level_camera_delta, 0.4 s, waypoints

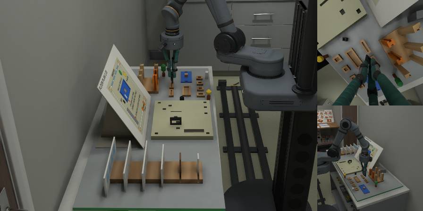R 34 866 1861, -1 100 0, -99 -1 -13, 10. Base. Camera 958, -2 48 87, 100 4 0

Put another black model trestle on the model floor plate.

R503496406500435500490 B500500500
